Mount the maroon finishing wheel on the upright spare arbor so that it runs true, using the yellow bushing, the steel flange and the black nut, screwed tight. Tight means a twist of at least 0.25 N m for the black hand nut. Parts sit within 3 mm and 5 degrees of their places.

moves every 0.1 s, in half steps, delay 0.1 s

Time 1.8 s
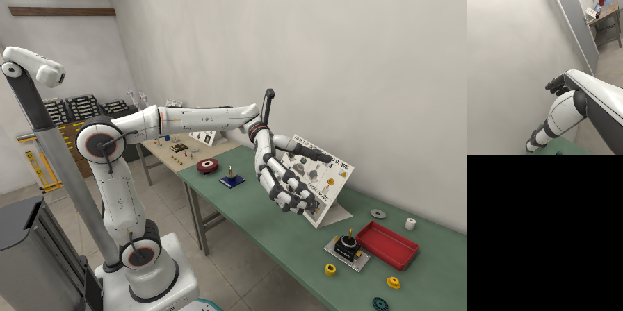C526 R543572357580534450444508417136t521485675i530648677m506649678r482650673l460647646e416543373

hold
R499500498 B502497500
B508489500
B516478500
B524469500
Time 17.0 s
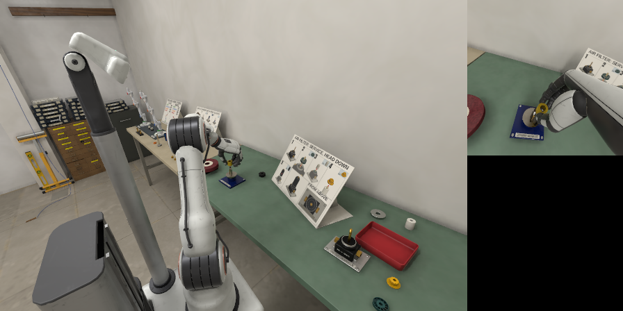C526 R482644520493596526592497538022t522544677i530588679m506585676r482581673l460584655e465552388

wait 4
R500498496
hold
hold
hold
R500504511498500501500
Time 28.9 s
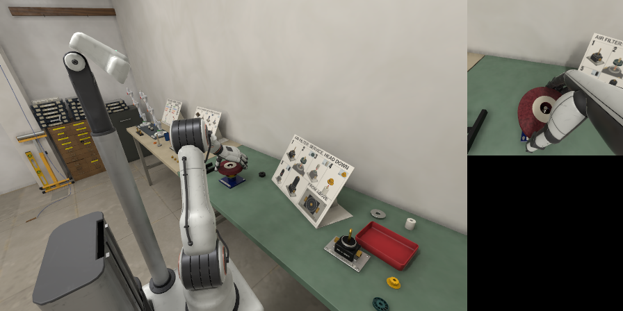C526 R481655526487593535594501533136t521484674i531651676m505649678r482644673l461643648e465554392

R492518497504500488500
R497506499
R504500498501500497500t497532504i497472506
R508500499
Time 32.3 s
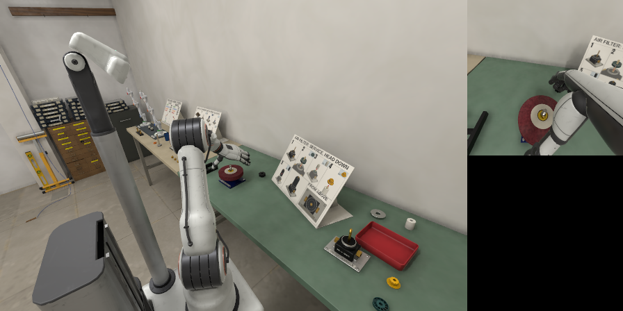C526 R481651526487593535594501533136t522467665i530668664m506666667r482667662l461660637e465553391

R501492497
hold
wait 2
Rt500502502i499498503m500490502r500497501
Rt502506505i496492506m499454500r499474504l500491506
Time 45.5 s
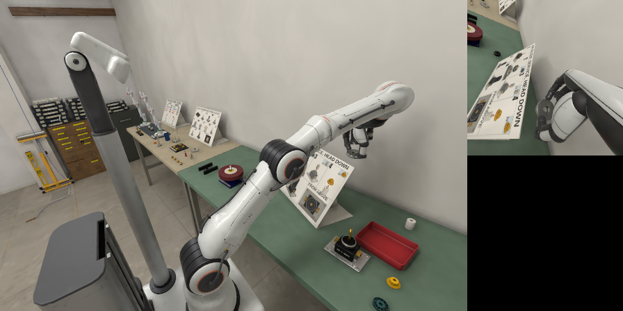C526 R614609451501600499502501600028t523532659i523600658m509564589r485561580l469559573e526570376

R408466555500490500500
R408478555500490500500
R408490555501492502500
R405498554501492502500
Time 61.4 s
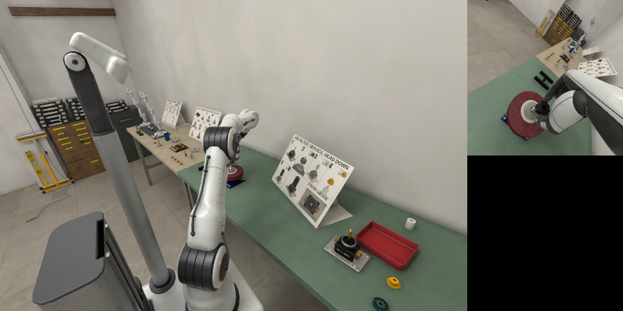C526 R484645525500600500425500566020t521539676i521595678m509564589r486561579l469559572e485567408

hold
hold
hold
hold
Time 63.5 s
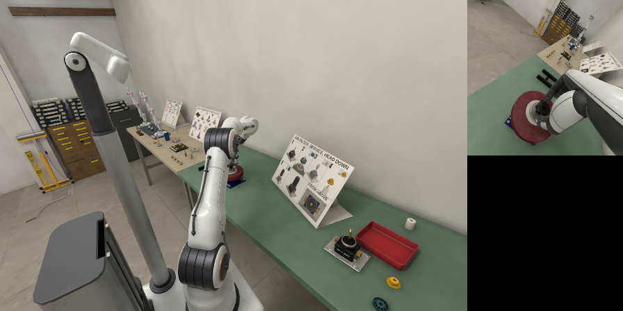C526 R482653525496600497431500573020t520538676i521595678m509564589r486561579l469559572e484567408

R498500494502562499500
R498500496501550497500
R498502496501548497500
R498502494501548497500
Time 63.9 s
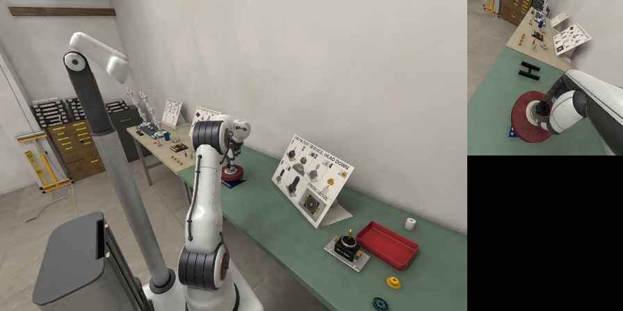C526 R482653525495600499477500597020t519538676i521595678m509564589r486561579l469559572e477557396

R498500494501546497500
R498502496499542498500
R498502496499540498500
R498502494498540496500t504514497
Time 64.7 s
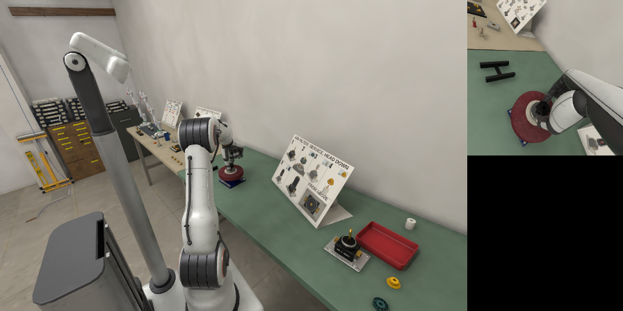C526 R482653525495600502536500593020t520539676i521595678m509564589r486561579l469559572e471554392

hold
Rt502512497i502488497
Rt501505499i501495499
Rt500499500i500501500
hold
R499498498t500498500i500501500
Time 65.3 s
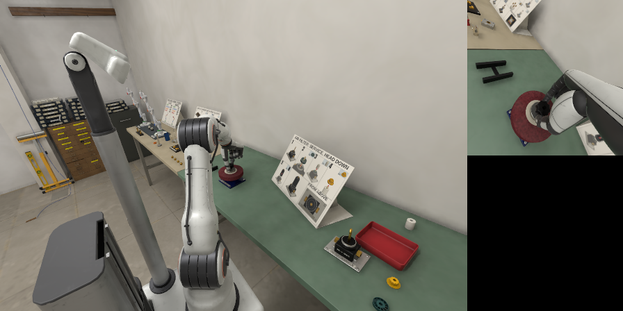C526 R482653524496600501537500593022t520538676i521597678m509564589r486561579l469559572e471554392

R501498502t500497500i500501500
R508494519t500494500i500504500m500500501r500500501l500500501
R513490538502498499500t501489500i500510500m500499507r500500504l500499502
R495492547502488499500t501488500i500511500m500497510r500499506l501497507
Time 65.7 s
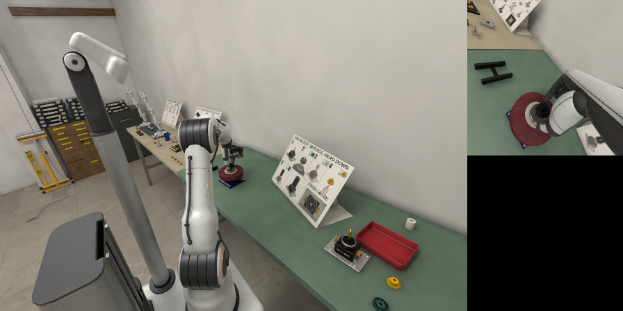C526 R482653527496600501537501593033t520527677i521600678m509564590r486561580l469559572e471555394

R475494551501478497500t502496499i500508500m500498511r500497510l502496507
R481494553503474497500t504505499m499500508l501498507
R502494553503474497500t502511499m499501506r499499503l500499505
R528494536503474497500t498513499r499500503l500501504
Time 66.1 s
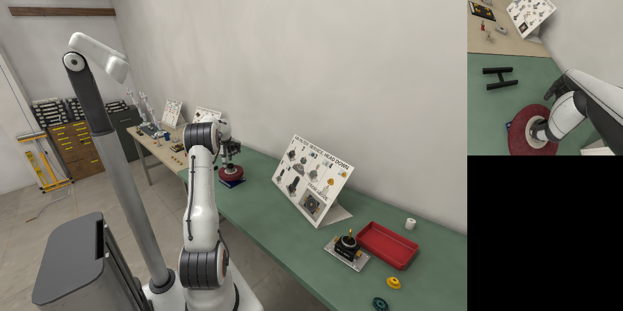C526 R479653539498600500519500598052t529513676i521610678m509562603r486558590l470556581e472563405

R543496515501472497500t493513500m500500502l501500503
R544498486502470499500t489506500l501500502
R532502461502470499500t487498501r500499502
R504504446502472499500t490491501
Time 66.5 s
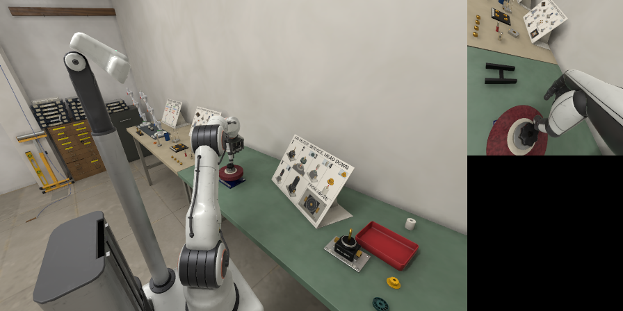C526 R486652540500600500501500600030t523535675i521610678m509562605r485558593l470556584e476564407

R477504444501472502500t496488501
R452502461501472502500t501488501
R438500480499474503500t506491501
R436498507498476501500t511498501
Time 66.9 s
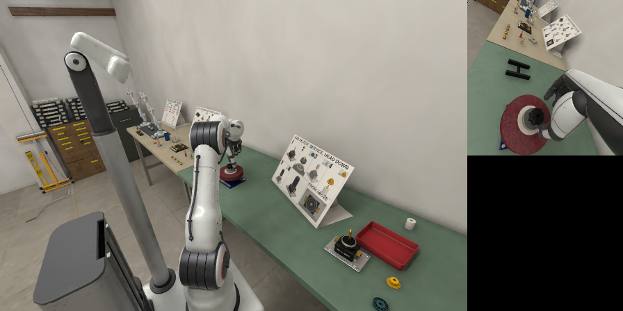C526 R481653531501600501480499598047t509517675i521610678m509562605r486557594l470555585e477560400

R446498531498474501500t514506501
R472498544499474503500t512516501
R500496548501472502500t503520500
R529496534503472501500t496517500
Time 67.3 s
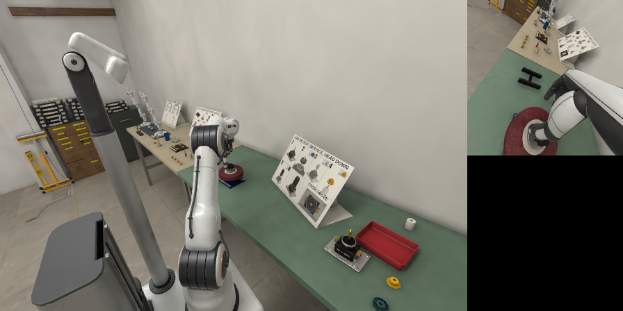C526 R471653537501600499461502592049t531516677i521610678m509562605r486557594l470555585e475565407

R546498512503472503500t492509500
R546498481503472503500t490501500
R532500457501472502500t491494501
R509502442501472502500t495487501
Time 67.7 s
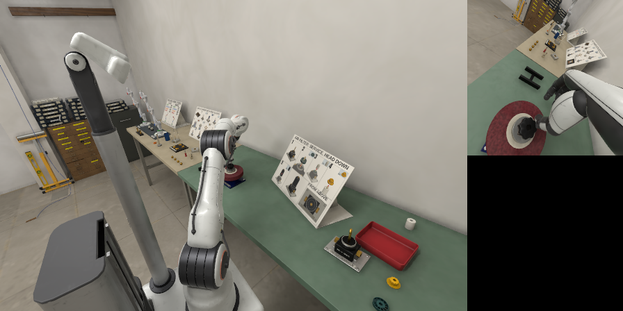C526 R480652537501600501440500580026t518539675i521610678m509562605r486557594l470556585e482571412

R482504438499474503500t501483502
R454502450496474502500t507484502
R438500469496476502500t512493501
R438500501498486501500t515503501
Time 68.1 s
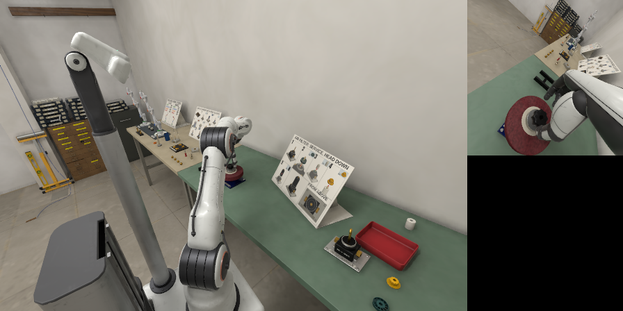C526 R475653528501600501427500568054t512511676i521610678m509562605r486557594l470556585e481567409

R454498530499496503500t511513501
R480498547t503519500
R510498552t496519499
R538498536t493511499
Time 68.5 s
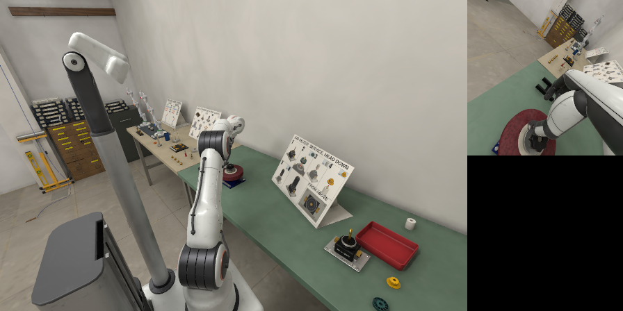C526 R467653536500600499425501566039t532526676i521610678m509562605r486557594l470556585e479575417

R554500515t491503500
R553500487t490496500
R542502466t491490501
R520502449t497485502
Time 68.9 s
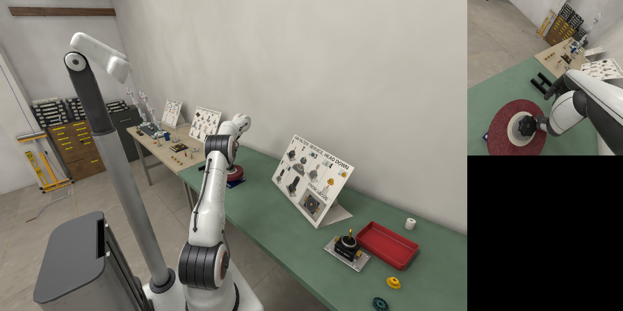C526 R477653536500600500424500565028t516537674i521610678m509562605r486557594l470556585e483576417

R495502444t503483502
R465500456t509487502
R447498476t513495501
R443498504t514504501
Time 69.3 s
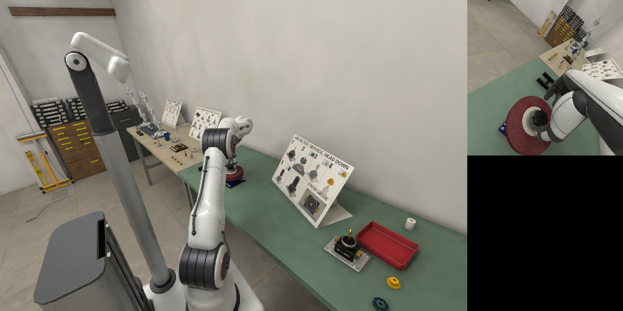C526 R474653527500600500424500565057t516507676i521610678m509562605r486557594l470556585e481568410

R453498528t510513501
R479498545t503518500
R508498551t496518500
R537498539t493511500
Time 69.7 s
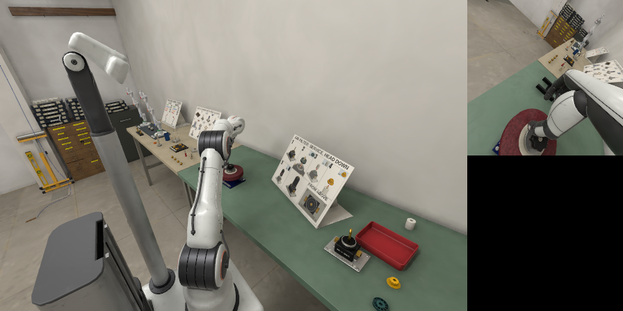C526 R467653534500600499425500566043t533522677i521610678m509562605r486557594l470556585e479572414

R552500518t491503500
R554500489t490497500
R544502465t491491500
R523502450t496485501
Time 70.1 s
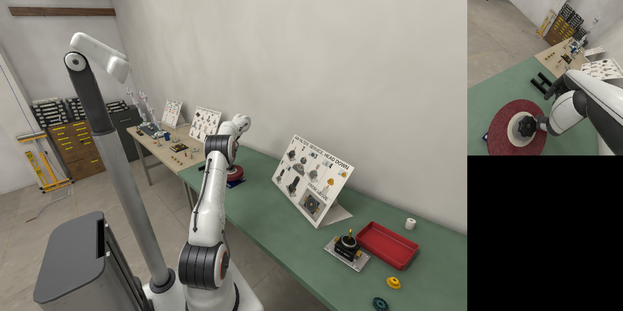C526 R477653536500600500424500565027t516538675i521610678m509562605r486557594l470556585e483576417

R495502444t502482502
R466500453t508486502
R450498468t513495502
R457498474t514504501
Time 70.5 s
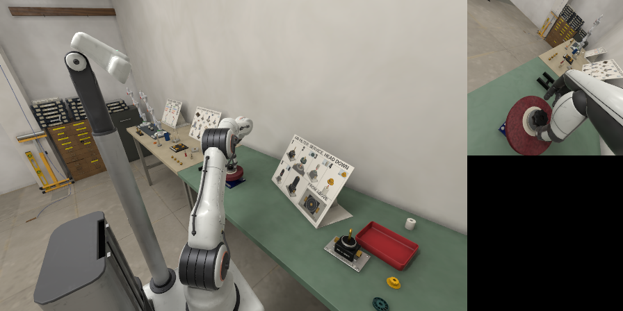C526 R474654527500600500424500565056t516509676i521610678m509562605r486557594l470556585e481568409

R483498474t511511501
R533498486t505511500
R570498502t499506500
R554498506t496503500
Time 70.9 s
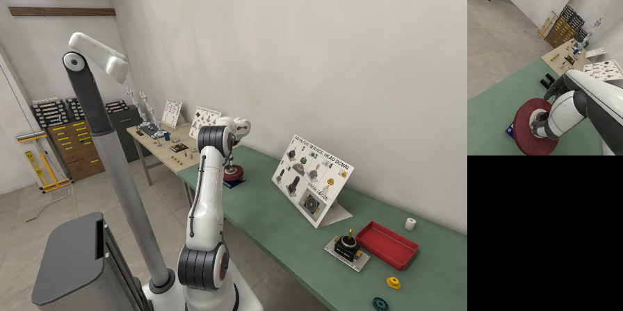C526 R476654524500600500424500565044t526521677i521610678m509562605r486557594l470556585e481565407

R520498501
hold
hold
R501498497
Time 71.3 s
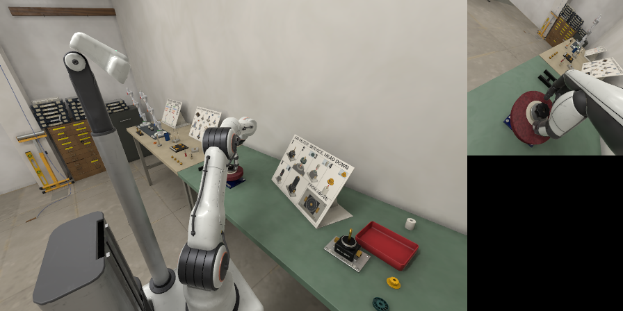C526 R481654525500600500424500565042t522523677i521610678m509562605r486557594l470556585e484568409

R501498497
hold
hold
R501498497500528500500t499506500i500494500
R504500498500552500500t499512500i500489500
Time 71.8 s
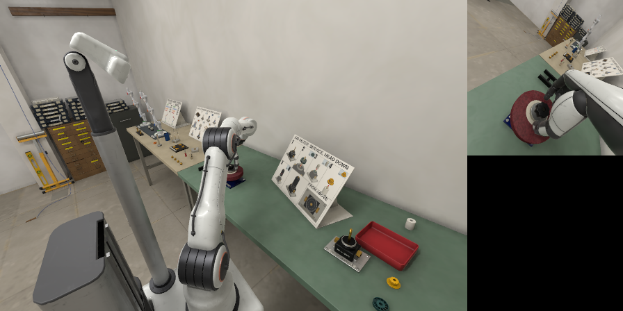C526 R481654525500600500426500567042t522523677i521610678m509562605r486557594l470556585e483566407

R501498497502538499500t500513500i500488500
R499498498501514497500t500512500i500488500
Rt500512500i500487500
Rt500501499i500494500
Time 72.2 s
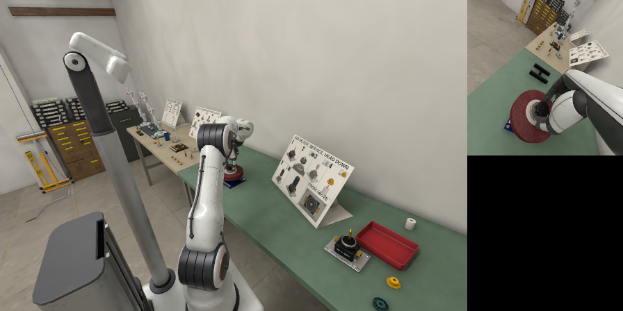C526 R482654525500600499444500583024t521535677i522598678m509562605r486557594l470556585e481563403

Rt501511496i501492497m500500499r500500498l500500499
R499500498502504499500t502525492i503479492m500500496r500500496l501500496
R499498498500522500500t504539487i506467487m500500495r500500496
R499496498500542500500m500500495r500500496l501501496
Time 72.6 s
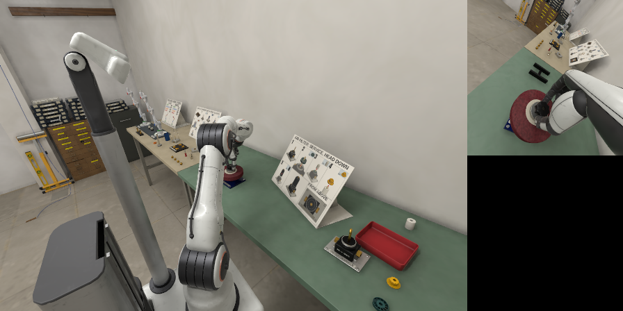C526 R482655525500600500447500585019t521537676i522593677m509562603r486557591l470556582e480561402

R498496496502552499500t505539487i505466487m500500496r500500496l501501496
R498496496502552499500m500500496r500501496
R499496498499548498500m500500496r500501496l500501497
R499496498499544498500t508538487m500500496r500501496l500501497
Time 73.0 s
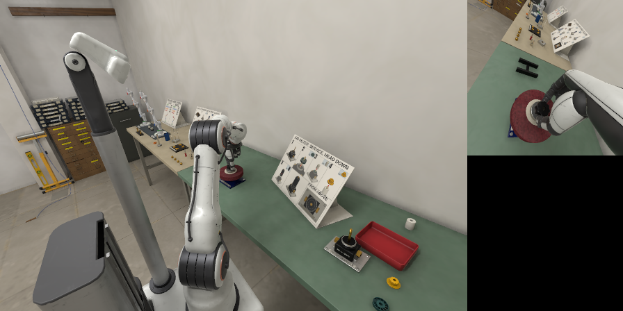C526 R482655525499600499482501598018t519538676i523592677m509562597r486558586l470557578e476557396

R499496498501542497500m500500496r500501496l500501497
R499498498501540497500m500500496r500501496l500501497
R499498498501542497500m500501496
R499498498499544498500t509539487r500502498l500501498
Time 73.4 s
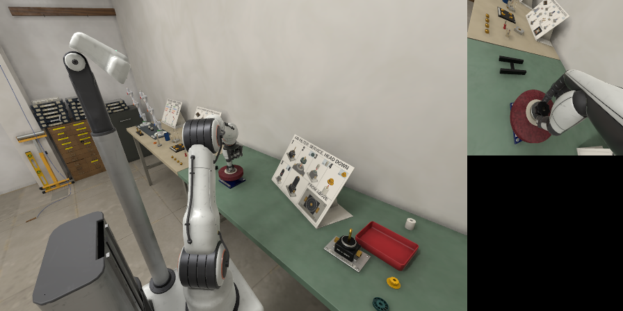C526 R482655525499600499513501599018t518538676i523592677m509562592r486559581l469558574e472555394

R499498498498546496500m500502498
R502498499498546496500
R502498499499546498500t512539487r499501499
R503496497499558498500
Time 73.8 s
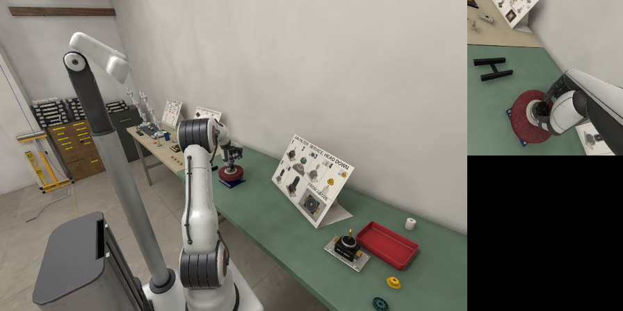C526 R482655525499600499545501589019t516538676i524592677m509564589r486560580l469559572e469556395

R503496497498574496500
R503496497498572496500t516539487i503467487
R503496497498542496500
R503496497497516497500t521539487
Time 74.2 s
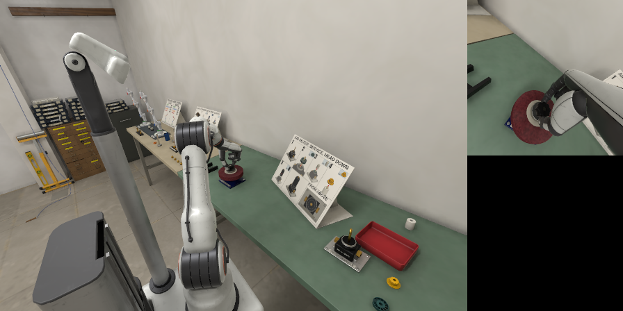C526 R482655525499600500580501560019t511538675i525592677m509564589r486561579l469559572e465560401

Rt523539487
hold
Rt515524494i501480494
Rt502504499i500496499
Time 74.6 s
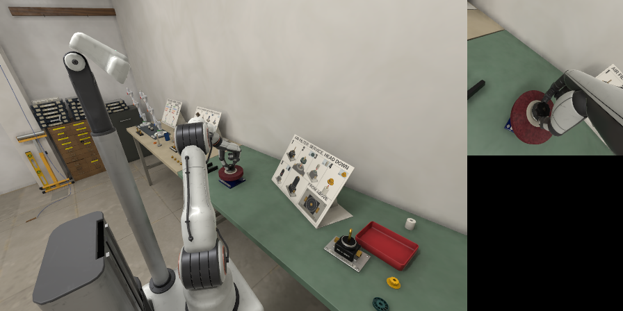C526 R482655525500600499581500559019t511538676i525592677m509564589r486561579l469559572e464560402

R503494497t500499500i500501500
Rt500499500i500502500
Rt500499500i500502500
Rt500499500i500502500
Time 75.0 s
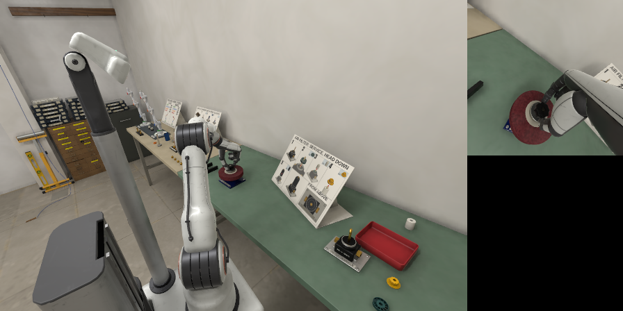C526 R483654525500600499582501557023t511535676i525594678m509564589r486561579l469559572e465560402

R499490498t504492500i499508500m500499505r500499502l501498503
R501470497t508486500i498514500m500498510r500499505l500499505
R499448492502498499500t508484500i497519500m500497511r501496507l501496506
R498428479508496499500t506490500i498513500m500499509r500498508l501498507
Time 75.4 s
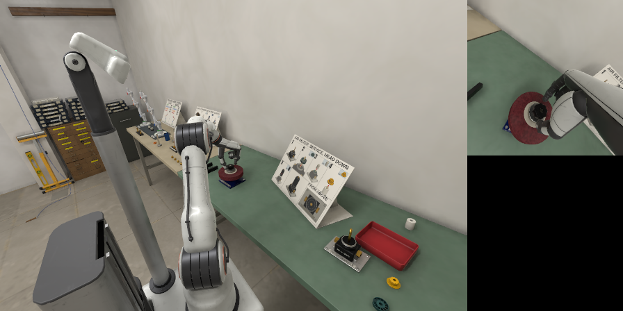C526 R482648525500600499582500557042t518522676i523609678m509562599r486559585l469557577e465559400

R497422460514494498500i499505500m500500506r500500506l501500505
R496428443522490495500i499500500r500500506l500501504
R494438431526486496500i499500500m500500502r500500503l501500503
R491442424528486495500r500500503
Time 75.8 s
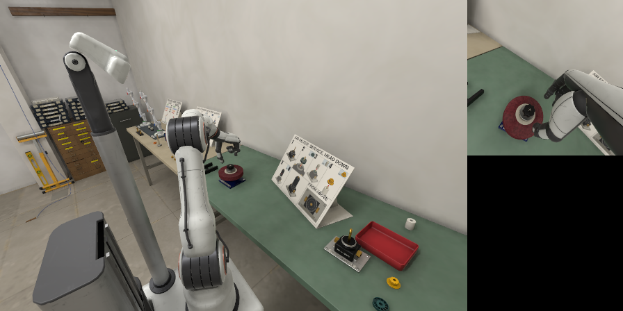C526 R482634517502599513578490562049t521518676i522614678m509562604r486557592l469556582e465551386

R493444425528486495500t501501501m500500501r500500501
R495456439523488497500l500500501
R498470458514492498500
R499488481506498500500
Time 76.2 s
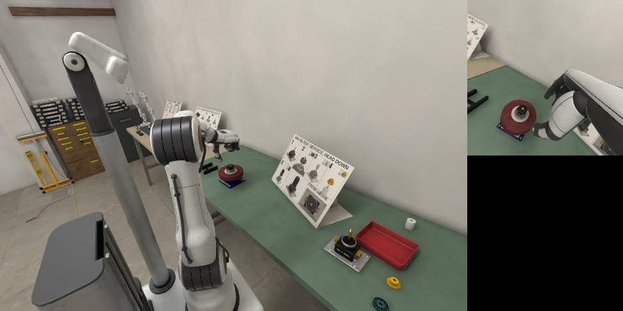C526 R480622503503594534571474566049t522518677i521615678m509562605r486557593l470556584e467543356

hold
R502500499498500501500
hold
R501498497
